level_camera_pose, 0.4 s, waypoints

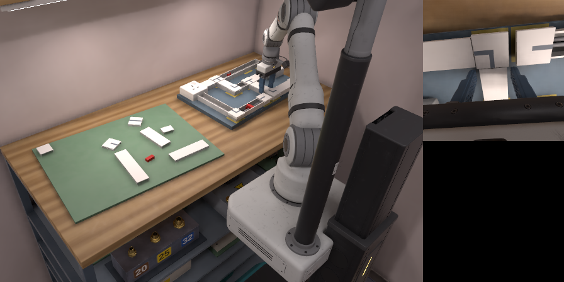R 264 813 1441, 0 100 0, -71 0 -71, 54. Base. Camera 1744, 2 61 79, 100 -4 0
R566703610500600500429500429054 B500500500

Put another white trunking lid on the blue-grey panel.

R556695602500600500429500429054
